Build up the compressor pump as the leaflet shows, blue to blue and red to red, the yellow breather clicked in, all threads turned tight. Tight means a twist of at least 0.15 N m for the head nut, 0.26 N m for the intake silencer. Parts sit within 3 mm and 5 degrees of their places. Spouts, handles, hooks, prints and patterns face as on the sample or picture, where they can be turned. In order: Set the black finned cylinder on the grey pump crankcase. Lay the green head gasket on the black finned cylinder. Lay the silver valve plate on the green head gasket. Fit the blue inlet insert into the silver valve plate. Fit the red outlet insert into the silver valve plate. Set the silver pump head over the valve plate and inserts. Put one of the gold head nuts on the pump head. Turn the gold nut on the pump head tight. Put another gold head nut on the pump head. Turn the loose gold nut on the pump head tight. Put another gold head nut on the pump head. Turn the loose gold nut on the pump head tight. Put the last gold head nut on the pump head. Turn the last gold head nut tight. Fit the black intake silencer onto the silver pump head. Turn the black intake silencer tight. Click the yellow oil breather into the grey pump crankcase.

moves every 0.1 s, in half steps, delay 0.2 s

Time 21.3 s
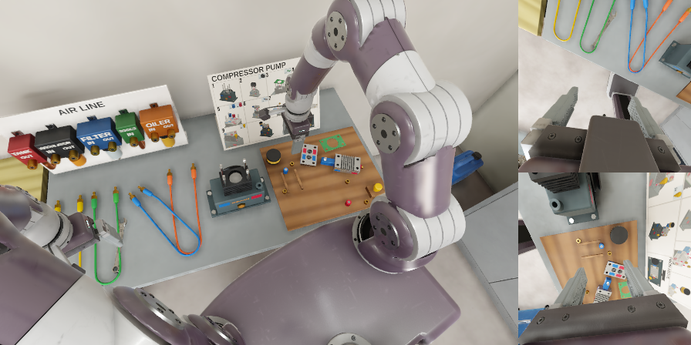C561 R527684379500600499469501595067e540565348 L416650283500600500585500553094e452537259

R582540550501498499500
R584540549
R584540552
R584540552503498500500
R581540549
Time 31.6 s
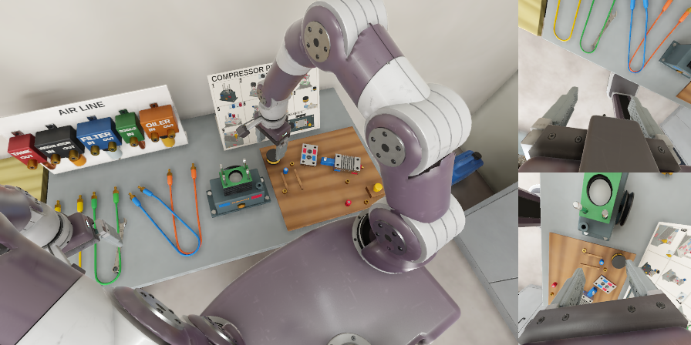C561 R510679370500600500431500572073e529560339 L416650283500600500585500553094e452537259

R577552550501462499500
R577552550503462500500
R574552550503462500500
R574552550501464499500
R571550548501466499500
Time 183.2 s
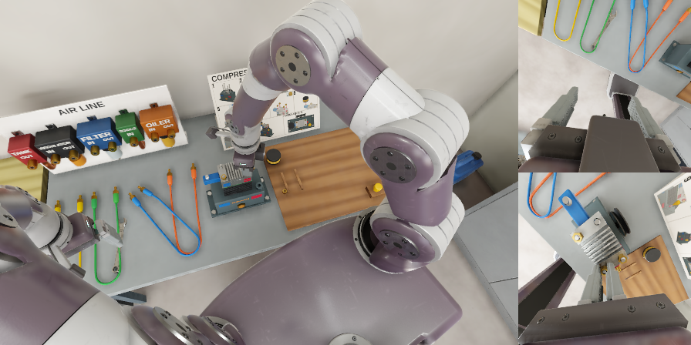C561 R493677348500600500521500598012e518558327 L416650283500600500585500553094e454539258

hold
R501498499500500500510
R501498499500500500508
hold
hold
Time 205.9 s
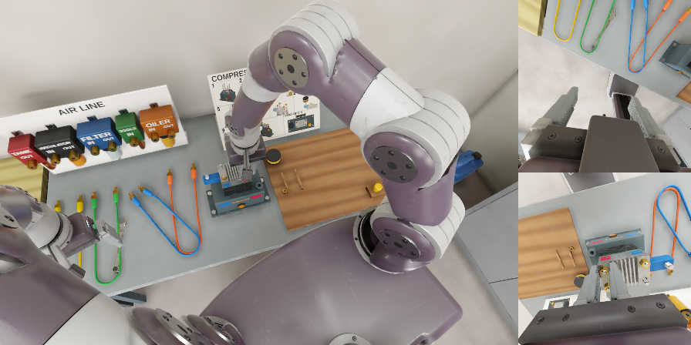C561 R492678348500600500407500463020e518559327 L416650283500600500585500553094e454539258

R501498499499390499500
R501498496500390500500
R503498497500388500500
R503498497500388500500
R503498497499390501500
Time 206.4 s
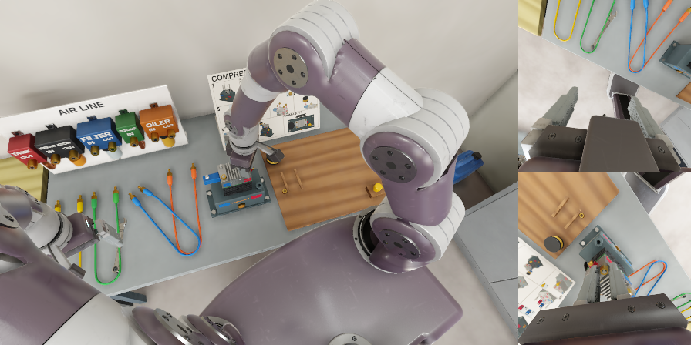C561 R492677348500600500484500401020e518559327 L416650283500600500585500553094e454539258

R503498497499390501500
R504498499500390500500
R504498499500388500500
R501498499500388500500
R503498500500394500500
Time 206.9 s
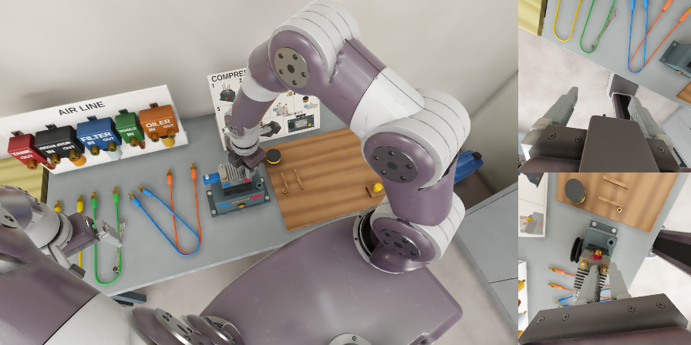C561 R492677347500600500577500437020e518558327 L416650283500600500585500553094e454539258

R504500499500406500500
R504500499500434500500
R503498500500468500500
hold
R501498499
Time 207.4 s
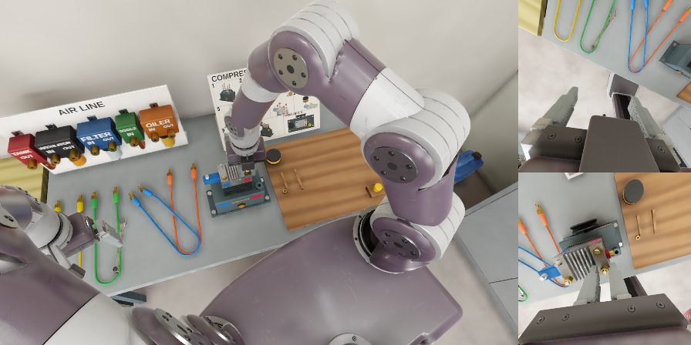C561 R492677347501600500598499520020e518559326 L416650283500600500585500553094e454539258

R501498499500502500480
hold
hold
hold
R501498499501514501500
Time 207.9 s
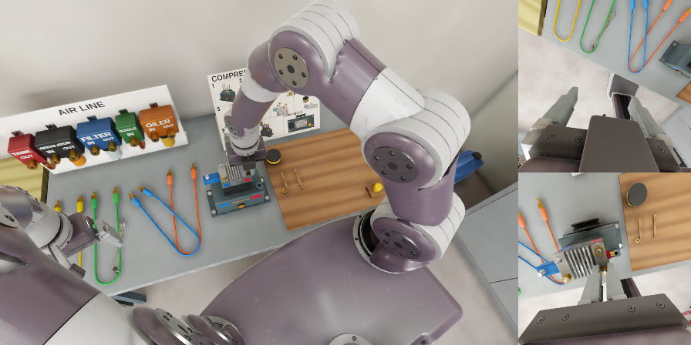C561 R492677347501600500597499524012e518558326 L416650283500600500585500553094e454539258

R501498499501540501500
R500498500501570501500
R500498500501594501500
R500498500501606501500
R500498500501610501500
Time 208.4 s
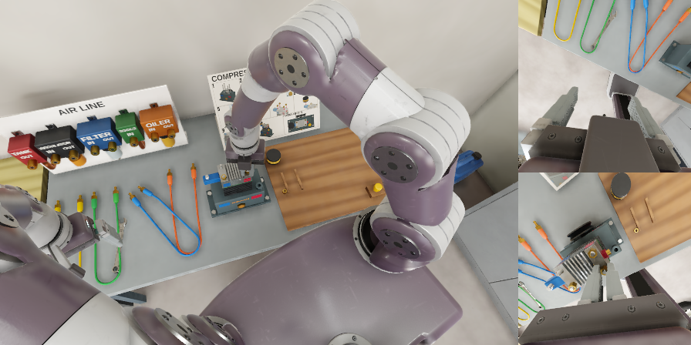C561 R492677347500600500599499485012e518558326 L416650283500600500585500553094e454539258

R500498500501610501500
R500498500501610501500
R500498500503610500500
R500498500501612499500
R500498500500612500500
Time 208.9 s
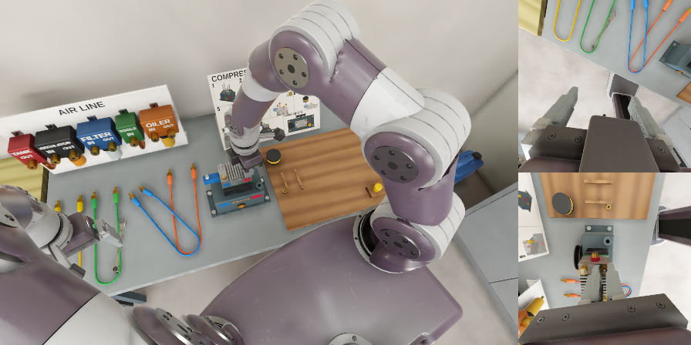C561 R492677348500600499538500407012e518559327 L416650283500600500585500553094e454539258

R500498500501612501500
R503498500501610501500
R503498500500610500500
R503498500501610499500
R501498499501612499500
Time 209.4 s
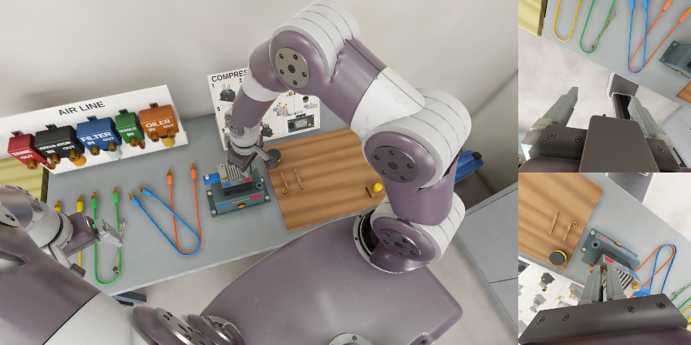C561 R492677348500600500439499421012e518559327 L416650283500600500585500553094e454539258

R501498499503612500500
R501500499501614501500
R501500499501614501500
R503500497500614500500
R503500497500606500500
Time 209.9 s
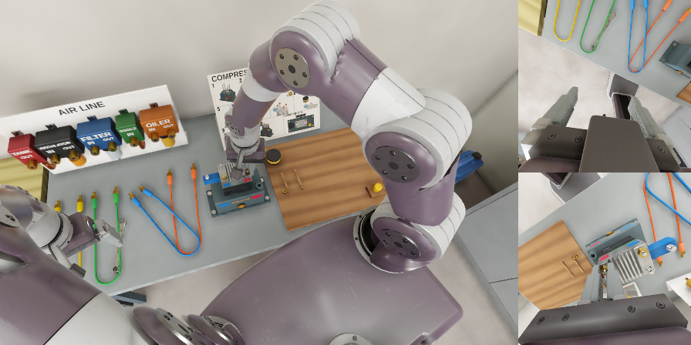C561 R492677348500600500401500511013e518559327 L416649283499600500585500553094e454539258

R501500499501588501500
R501498499501558501500
R501498499500526500500
hold
hold
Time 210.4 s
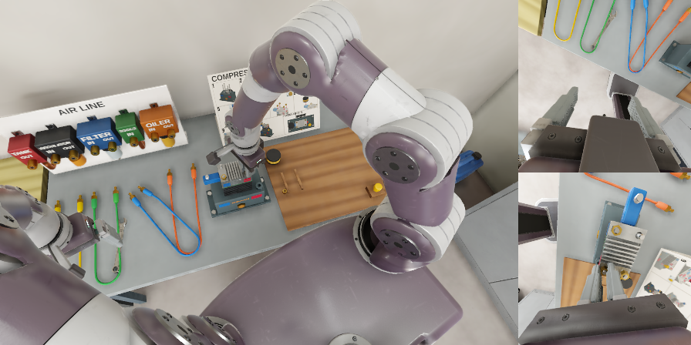C561 R492677348500600500435500576013e518559327 L416650283500600500585500553094e454539258

R501498499500500500510
R501498499500500500508
hold
hold
R503496500
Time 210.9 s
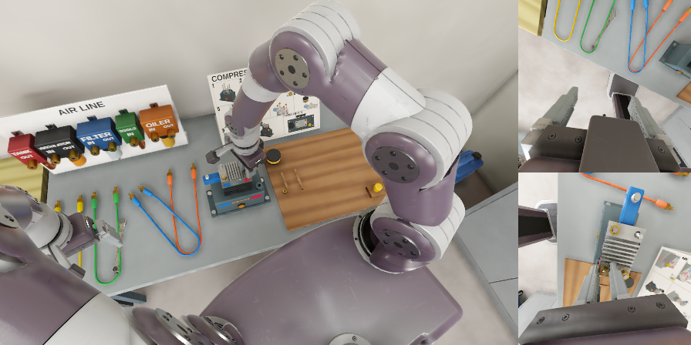C561 R492677348500600500436500577021e518559326 L416650283500600500585500553094e454539258

R504480499
R508464500500492500508
R523466503500470500500
R537478505500446500500
R544490507500432500500
R545498508500426500500
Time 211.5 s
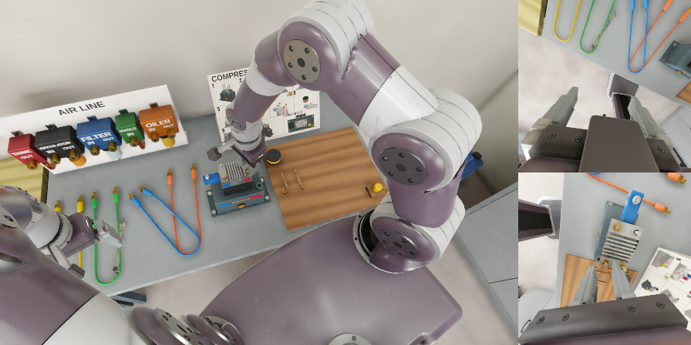C561 R494672348500600500429500570029e521554325 L416650283500600500585500553094e454539258

R544508507499424499500
R537518505499424499500
R528530503500424500500
R523538503500426500500
R521540501500426500500
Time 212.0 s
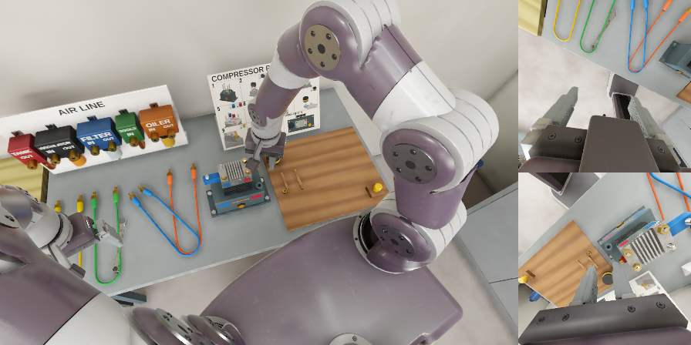C561 R505673351500600500400500509029e527553328 L416650283500600500585500553094e454539258

R520542503500424500500
R520542503500424500500
R521542501500424500500
R521540501500426500500
R521540504500424500500
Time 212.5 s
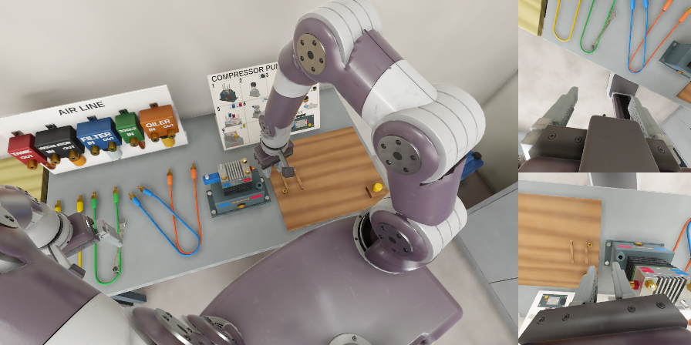C561 R511684352500600500419500442029e526561334 L416650283500600500585500553094e454539258

R520542503500424500500
R520542503501426501500
R520540503501424501500
R521540501500424500500
R521544501500428500500
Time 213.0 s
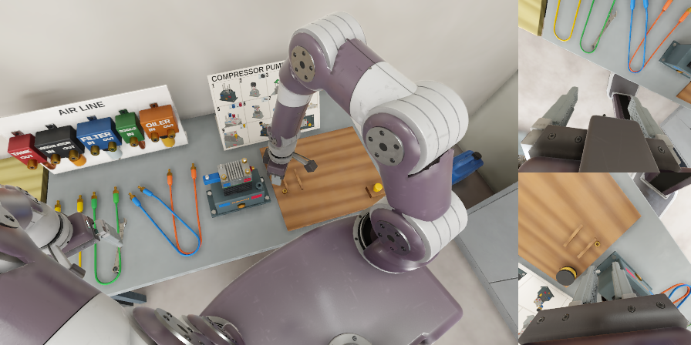C561 R516696353500600500476500403029e526571340 L416650283500600500585500553094e454539258

R518546501500436503500e507544516 Le499502501
R511542503500460503500e507542507 Le499502501
R504534501499482501500e506536503 Le499500501
R501518499
R501504499501500501500
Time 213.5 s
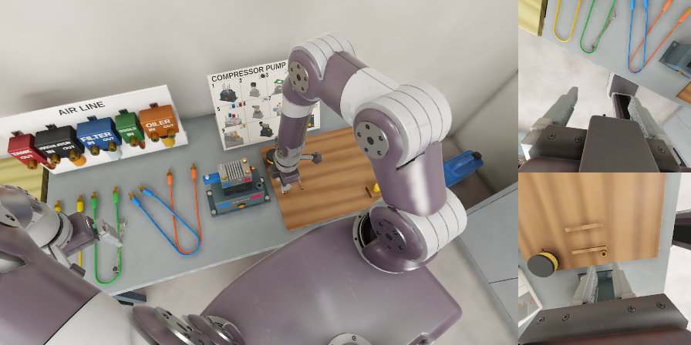C561 R520709354500600500534500406029e527582345 L416650283499600500585500553094e454539258

hold
hold
R503518497
R503536497500498500500
R503544497
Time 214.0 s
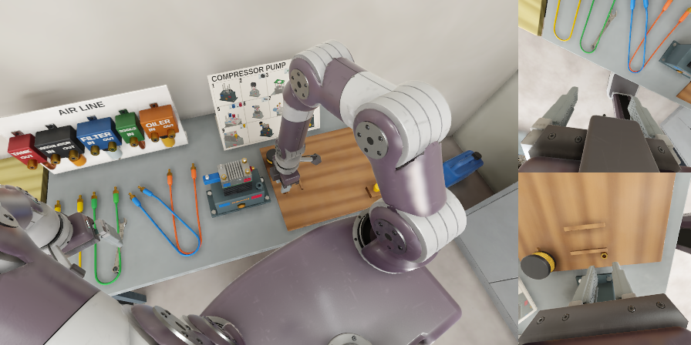C561 R520711354500600500536500407029e527585345 L416650283500600500585500553094e454539258

R503542497
R503536497
R503526497
R501514499
hold
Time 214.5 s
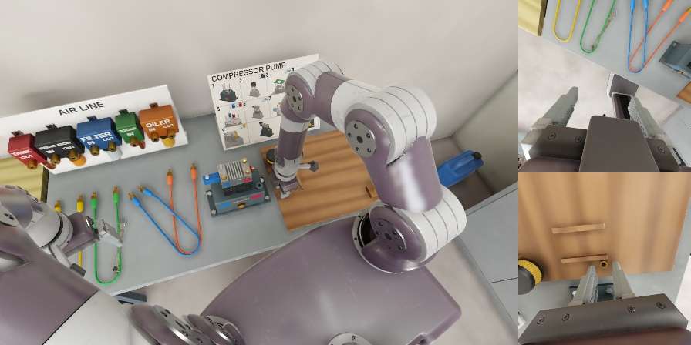C561 R521722353500600499537499407029e526595346 L416650283500600500585500553094e454539258

hold
R503498500500500500471
R503498500
R501498499
hold
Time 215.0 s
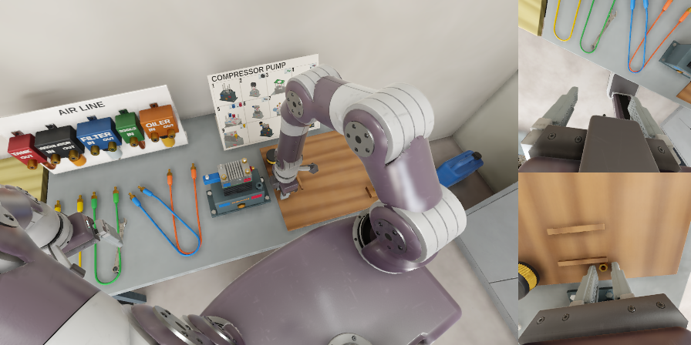C561 R521724353500600500537500407014e527597346 L416650283500600500585500553094e454539258

hold
hold
R501478499
R501454499e496454504 Le499502501
R501434499e494434506 Le499502501
R501422499
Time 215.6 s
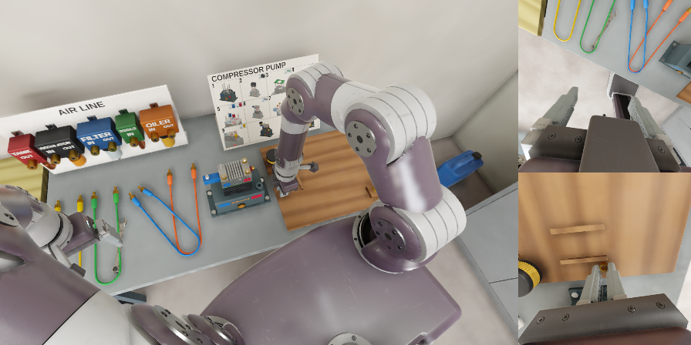C561 R521721353500600500537500407014e527596345 L416650283500600500585500553094e454539258

R500416500500500500500
R500416500500498500500
R493412499500490500500
R483412497499476499500
R462416496499452499500
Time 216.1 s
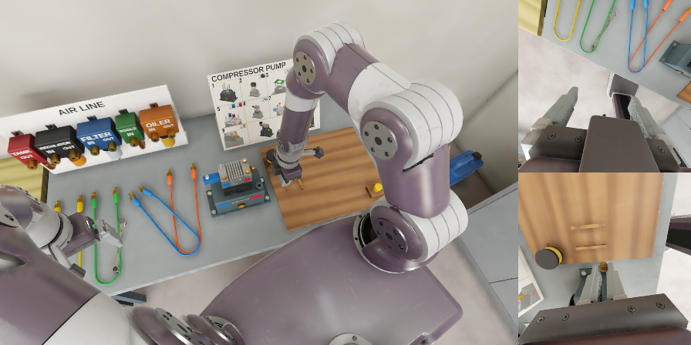C561 R520699353499600500539501408014e528575344 L416650283500600500585500553094e454539258

R442418496500432500500
R433420493500422500500
R431422493500418500500
R431426493499420499500
R426434495497420500500
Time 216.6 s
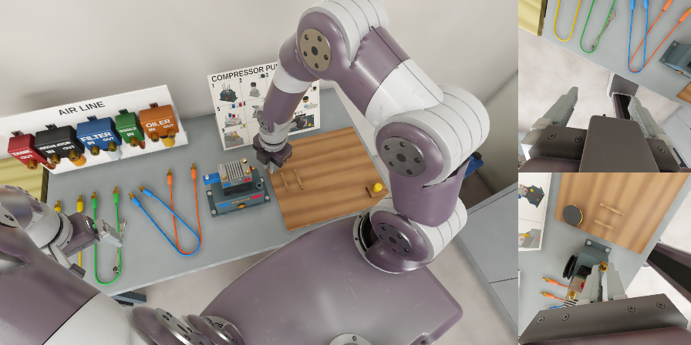C561 R507677352500600501581500441014e527557332 L416650283500600500585500553094e454539258

R417454493499420501500
R408478494499420501500
R408492494499426501500
R417498493500434503500
R442510493500454503500
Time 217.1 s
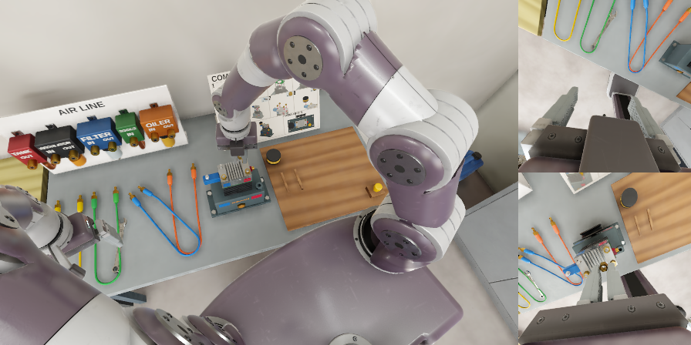C561 R485665350501600500599499512014e520553324 L416650283499600500585500553094e454539258

R470520496500476503500
R492514500501490501500
R500504500
R501500499500500500500
hold
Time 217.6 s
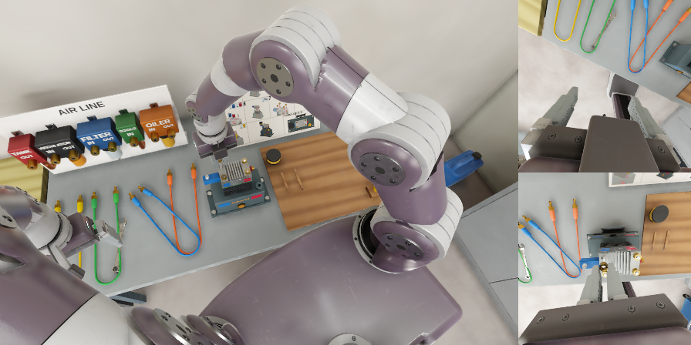C561 R474668349500600500592500540014e512559323 L416650283500600500585500553094e454539258

R503500500
R504510499
R504520499
R504524499
R504522499
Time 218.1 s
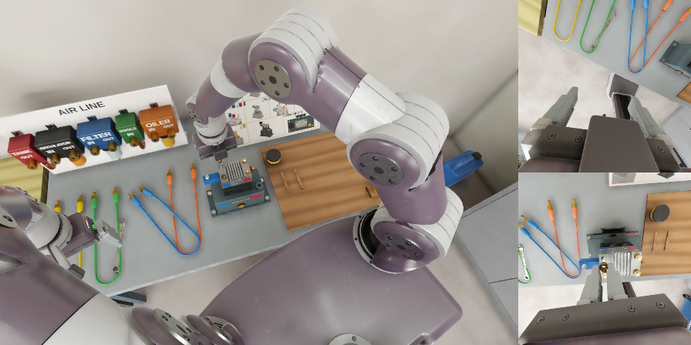C561 R474670349500600500592500540014e512559324 L416650283500600500585500553094e454539258

R503514500
R503510500
R501508499
R501508499499506501500
R499504499499540501500
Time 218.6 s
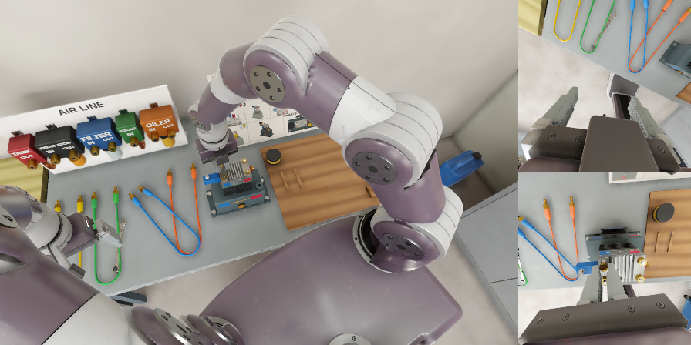C561 R474675349500600500592500540014e510563325 L416650283500600500585500553094e454539258

R496500499500576500500
R493498499500596500500
R494498500501606501500
R493498501501610501500
R494498503500612500500
